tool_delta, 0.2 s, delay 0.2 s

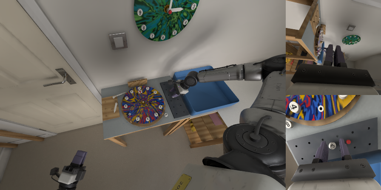R 224 641 394, -40 92 -2, -16 -5 99, 34. L -296 575 8, 21 -2 98, 0 -100 -2, 8. Base. Head -43 59. Camera 693, 0 86 51, 100 0 0

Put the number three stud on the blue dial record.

R501496499531506442500 L500500500500500500501 B500500500 E500500
